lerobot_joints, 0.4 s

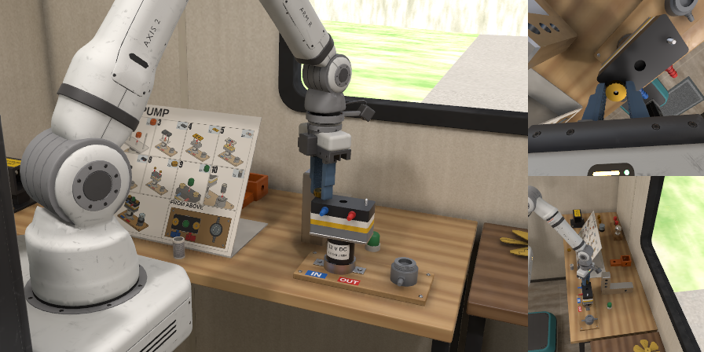R joints 22 27 113 0 41 -166, 508 -183 167, 0 0 -100, -60 -80 0, 27. Torso joints 597. Base. Camera -508 -542 566, 85 40 -33, 43 -90 1
{"j1.pos": 22.3, "j2.pos": 26.8, "j3.pos": 112.6, "j4.pos": 0.2, "j5.pos": 40.7, "j6.pos": -165.5, "grip.pos": 24, "t1.pos": 596.6, "forward.pos": 0.0, "left.pos": 0.0, "turn_left.pos": 0.0}

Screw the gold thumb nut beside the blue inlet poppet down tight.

{"j1.pos": 22.4, "j2.pos": 26.6, "j3.pos": 112.7, "j4.pos": 0.3, "j5.pos": 40.7, "j6.pos": -153.6, "grip.pos": 13, "t1.pos": 596.7, "forward.pos": -0.2, "left.pos": 0.0, "turn_left.pos": 0.0}
